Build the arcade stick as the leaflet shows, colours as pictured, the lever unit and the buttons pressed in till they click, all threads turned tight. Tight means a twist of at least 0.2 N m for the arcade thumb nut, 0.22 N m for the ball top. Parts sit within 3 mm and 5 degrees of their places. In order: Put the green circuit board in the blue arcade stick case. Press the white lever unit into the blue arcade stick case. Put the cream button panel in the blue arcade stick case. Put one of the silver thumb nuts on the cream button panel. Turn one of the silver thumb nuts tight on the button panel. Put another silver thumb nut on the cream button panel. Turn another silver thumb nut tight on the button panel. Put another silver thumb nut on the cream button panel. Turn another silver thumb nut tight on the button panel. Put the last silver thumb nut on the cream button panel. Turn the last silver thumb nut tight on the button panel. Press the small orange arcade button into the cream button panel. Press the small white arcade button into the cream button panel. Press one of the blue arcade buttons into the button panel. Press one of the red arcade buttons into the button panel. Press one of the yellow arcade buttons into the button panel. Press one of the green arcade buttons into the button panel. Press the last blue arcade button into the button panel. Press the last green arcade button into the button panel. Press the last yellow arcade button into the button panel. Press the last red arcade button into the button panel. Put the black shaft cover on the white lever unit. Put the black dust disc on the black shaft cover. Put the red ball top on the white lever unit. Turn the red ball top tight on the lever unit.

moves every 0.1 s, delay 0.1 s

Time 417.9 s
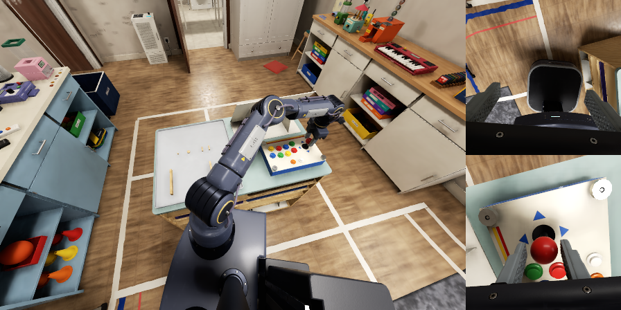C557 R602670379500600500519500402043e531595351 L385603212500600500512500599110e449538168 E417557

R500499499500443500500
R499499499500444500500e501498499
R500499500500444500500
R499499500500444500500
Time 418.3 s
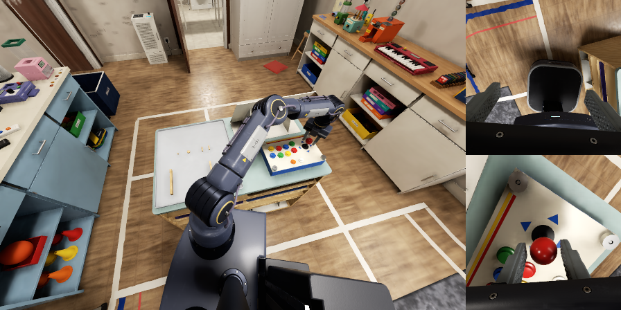C557 R602670379500600500583500445043e532594350 L385603212500600500512500599110e449538168 E417557

R500499499500444500500
R500499498500445500500
R500499499501444500500
R500499500501445500500
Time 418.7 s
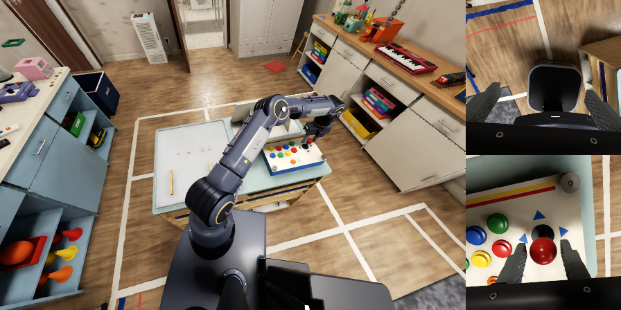C557 R602670379500600500597500522043e533592349 L385603212500600500512500599110e449538168 E417557

R500499499500444500500
R500499499500444499500e502498499
R499499499500445499500
R499499499500445500500
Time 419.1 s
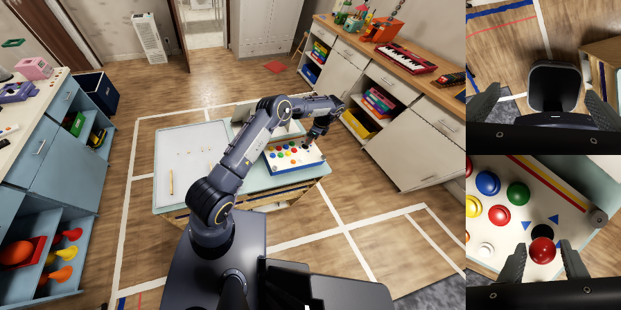C557 R602670379500600500551500586043e534590347 L385603212500600500512500599110e449538168 E417557

R500499499500449500500
R501499499500466500500
R500499500500484500500
hold
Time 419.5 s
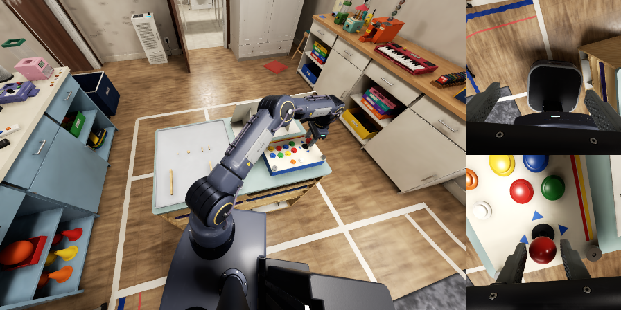C557 R602670379500600500494500600043e535589346 L385603212500600500512500599110e449538168 E417557

hold
R499499498
hold
hold
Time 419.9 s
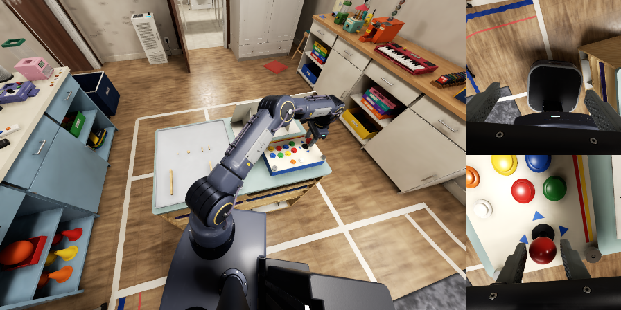C557 R602670379500600500493500600043e535589346 L385603212500600500512500599110e449538168 E417557

hold
hold
R500499498
hold
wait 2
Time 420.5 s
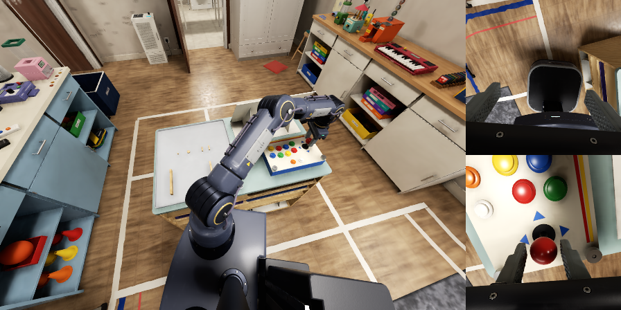C557 R602670379500600500493500600043e535588345 L385603212500600500512500599110e449538168 E417557

R500499500
hold
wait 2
R500500499501500500460
R500501499501500500460
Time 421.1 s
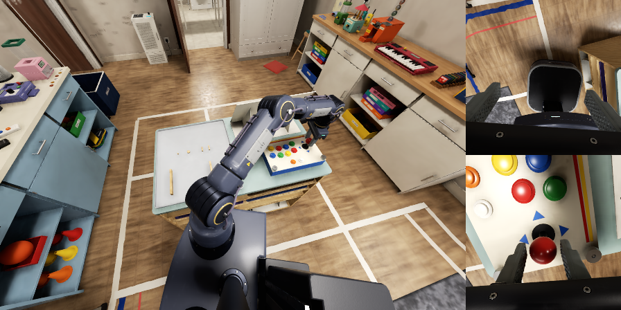C557 R602670379500600500493500600043e535589345 L385603212500600500512500599110e449538168 E417557

R500502499500500500460
hold
R500501499500500500466
R500502499
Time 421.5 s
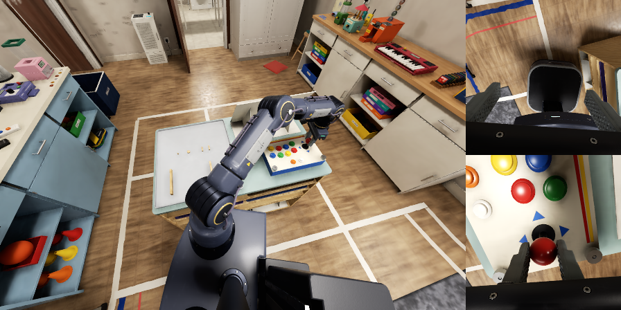C557 R602671379500600500493500600033e535589346 L385603212500600500512500599110e449538168 E417557

hold
R500503499500501500500
R499503499500507500500
R499503499500517500500
R500503499500534500500
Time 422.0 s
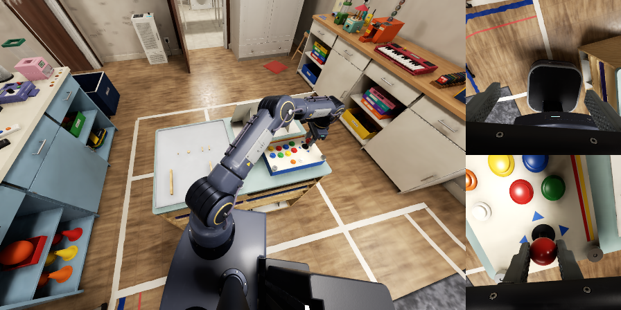C557 R602671379500600500500500600033e535589346 L385603212500600500512500599110e449538168 E417557

R500503499500547500500
R500503499500554500500
R499503499500555500500
R499503500500557500500
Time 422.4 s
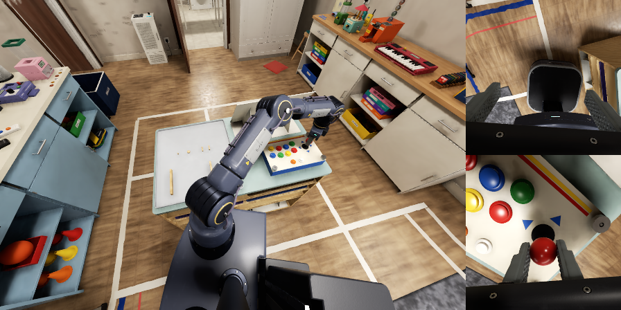C557 R602671379500600500561500579033e534590347 L385603212500600500512500599110e449538168 E417557

R500503500500558501500e495509506
R500503500500557501500
R500503500500556500500
R500503500500556500500
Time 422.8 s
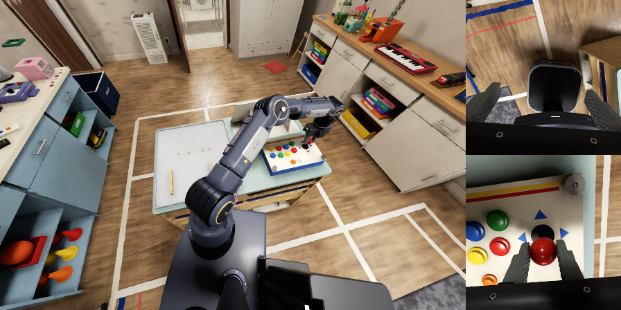C557 R602671379500600500599500511033e533592349 L385603212500600500512500599110e449538168 E417557

R500503500500556501500
R500503500500556501500
R500503500500556500500
R500503500500556500500
